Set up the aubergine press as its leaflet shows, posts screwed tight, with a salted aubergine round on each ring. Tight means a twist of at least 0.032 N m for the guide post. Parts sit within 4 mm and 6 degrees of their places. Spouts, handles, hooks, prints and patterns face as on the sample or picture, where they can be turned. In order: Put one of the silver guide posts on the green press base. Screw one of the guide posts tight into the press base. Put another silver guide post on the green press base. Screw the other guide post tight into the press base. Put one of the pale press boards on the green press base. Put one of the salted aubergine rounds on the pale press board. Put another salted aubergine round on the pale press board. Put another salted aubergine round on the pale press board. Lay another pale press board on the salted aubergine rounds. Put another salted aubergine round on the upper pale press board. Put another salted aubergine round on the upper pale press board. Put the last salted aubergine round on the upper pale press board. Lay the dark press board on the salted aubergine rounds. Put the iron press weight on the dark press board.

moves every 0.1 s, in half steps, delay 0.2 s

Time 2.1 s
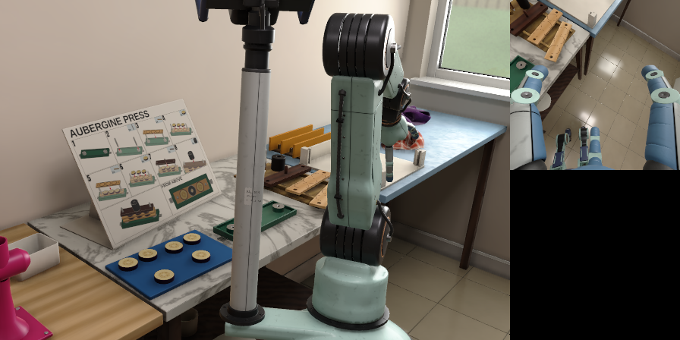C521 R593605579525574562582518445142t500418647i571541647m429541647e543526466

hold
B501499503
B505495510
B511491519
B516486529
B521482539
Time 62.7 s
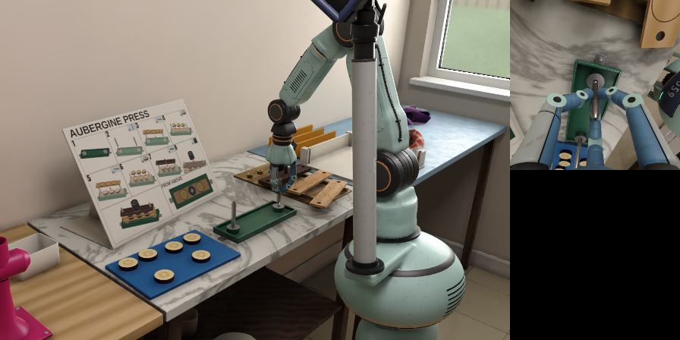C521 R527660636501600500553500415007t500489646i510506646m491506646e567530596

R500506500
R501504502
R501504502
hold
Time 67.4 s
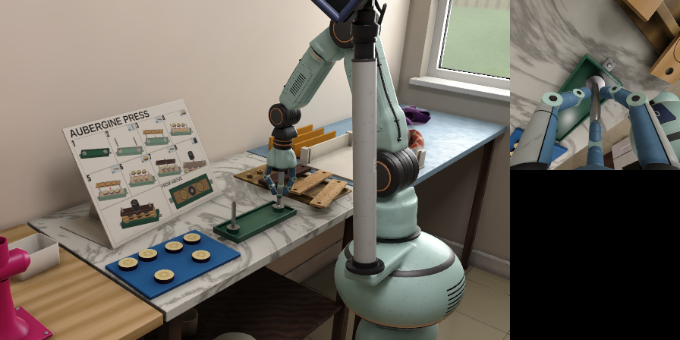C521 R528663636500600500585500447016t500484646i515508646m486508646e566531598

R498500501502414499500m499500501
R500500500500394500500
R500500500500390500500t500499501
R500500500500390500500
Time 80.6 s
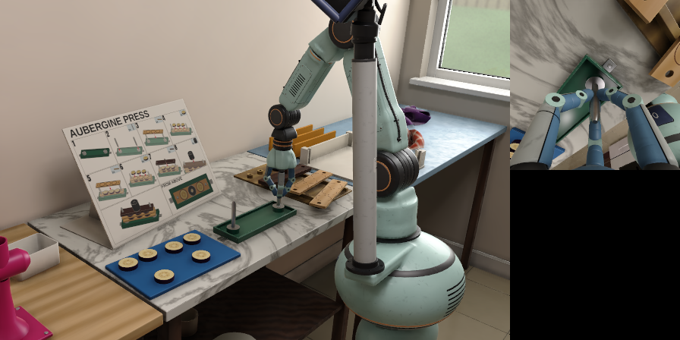C521 R528663636500600500585500447007t500489645i509506646m490506645e565531598

hold
Rt500510495i486492492m513492492
Rt500503499i495497498m505497498
Rt500499500i501501500m499501500
Rt500497500i503502500m497502500
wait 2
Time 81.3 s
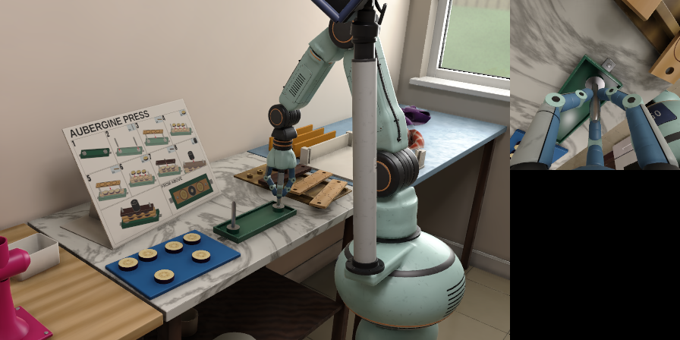C521 R528663636500600500584500446009t500488646i511507646m489506646e565531598

Ri502501500
Rt500498500i502501500m498501500
R500500500500492500500t500498501i502501500m498501501
R500500500500454500500t500498501
R500500500500412500500t500498501
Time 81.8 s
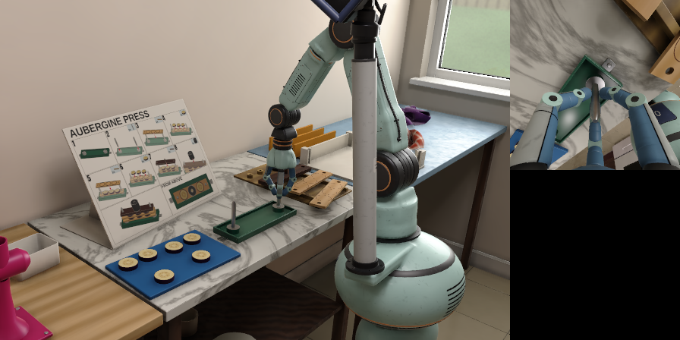C521 R528663636500600500584500446015t500485645i514509646m487508646e565531598

R500500500500394500500m499500500
R500500500500392500500i501500500
R500500500500392500500
R500500500500392500500
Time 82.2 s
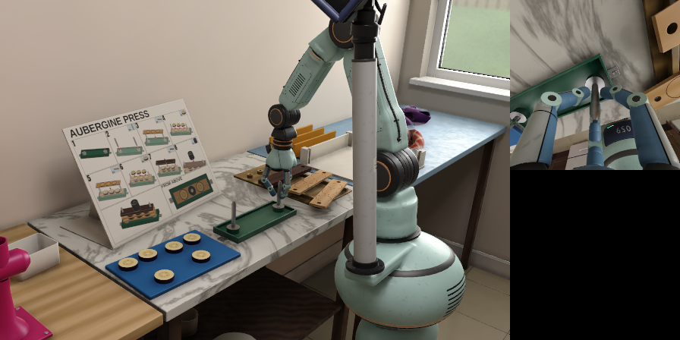C521 R528663636500600500600500499019t500483646i515509646m485509647e565531598

R500500500500392500500
R500500500500390500500
R500500500498390501500
R500500500498390501500
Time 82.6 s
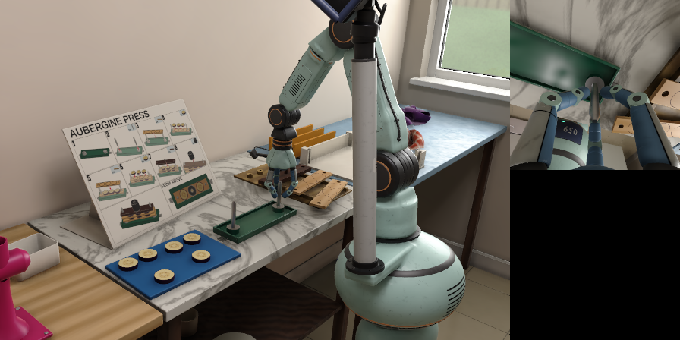C521 R528663636501600501568499573020t500482646i515509646m485509646e565531598

R500500500500390500500
R500500500500392500500
R500500500500392500500
R500500500500390500500
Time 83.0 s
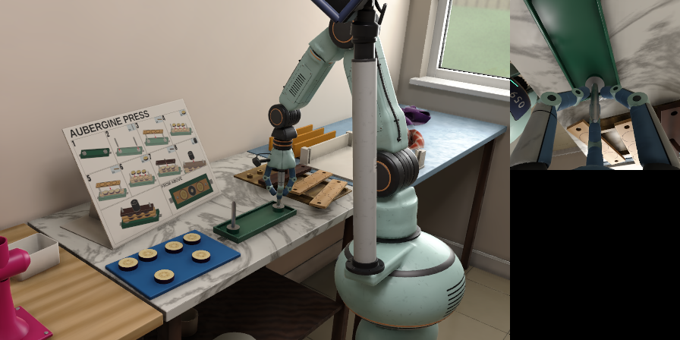C521 R528663636500600500491500600020t500482646i515509646m485509646e565531598

R500500500500390500500
R500500500500388500500
R500500500500390500500
R500500500500392500500
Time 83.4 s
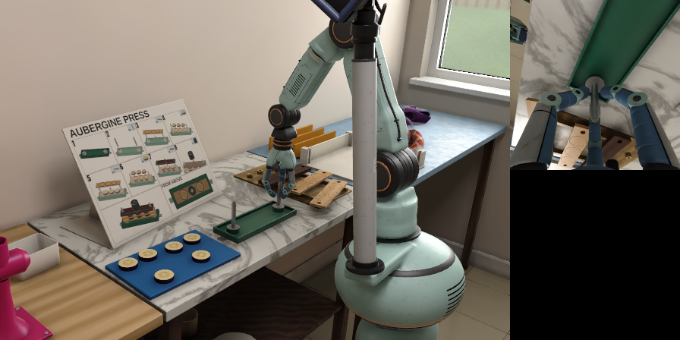C521 R528663636500600500420500560020t500482646i515509646m485509646e565531598

R500500500500392500500
R500500500500390500500
R500500500500390500500
R500500500500392500500
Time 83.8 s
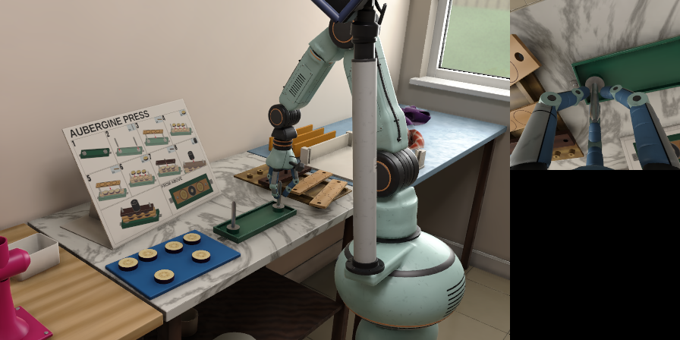C521 R528663636500600500402500482020t500482646i515509646m485509646e565531598

R500500500500390500500
R500500500500390500500
R500500500500392500500
R500500500500390500500t500505500i497498500m504498500
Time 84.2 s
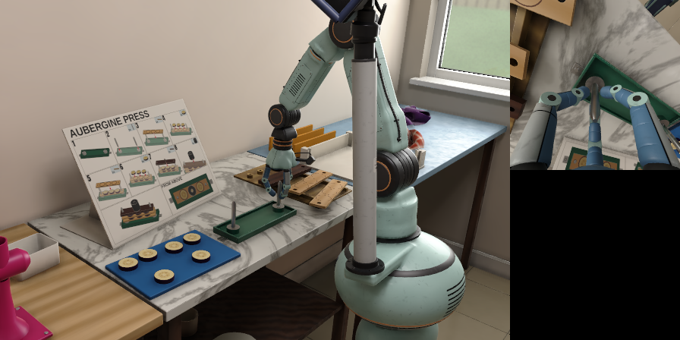C521 R528663636500600500448500414020t500482646i515509646m485509646e565531598

R500500500501390502500
R500500500501398502500t500505500i497498500m504498500
R500500500500436500500t500504500i496498500m504498500
R500500500500486500500t500501500i496498500
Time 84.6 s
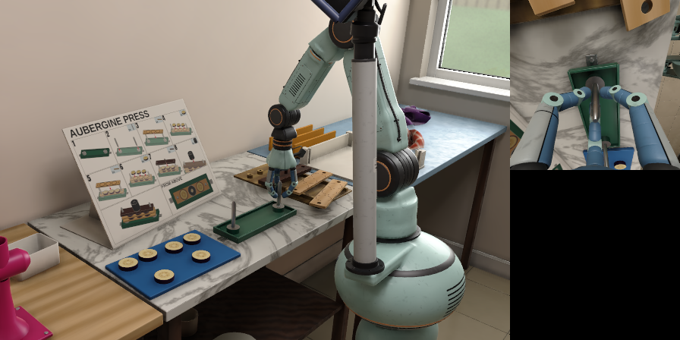C521 R528663636500600500528500404014t500486646i514508646m487507647e565531598

R500500500500542500500t500499500m501500500
R500500500500588500500t500506497i494496496m507496496
R500500500500608500500t500513493i487493491m515491490
R500502500500608500500t500517491i481490487m520488486
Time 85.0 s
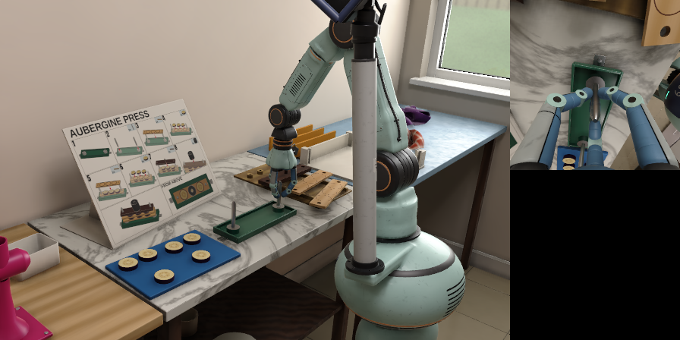C521 R528663636500600500542500409010t500487647i512506647m489507647e565531598

R500500500500610500500
R500498500500610500500
R499500498500610500500
R499500498500608500500m518488487
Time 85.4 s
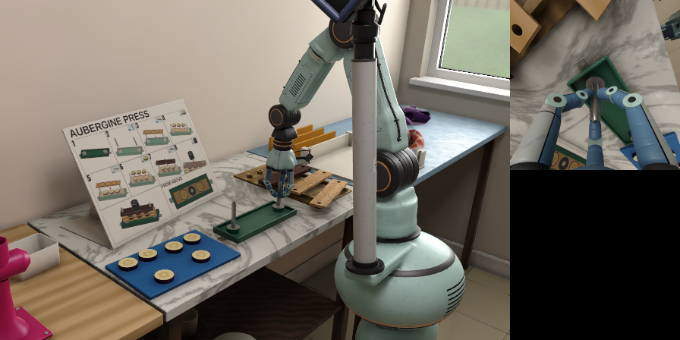C521 R528663636500600501462501408007t500489646i510505645m490506646e565531598

R500498500500610500500
R498498501498610501500
R497500500498610501500
R498500501500610500500
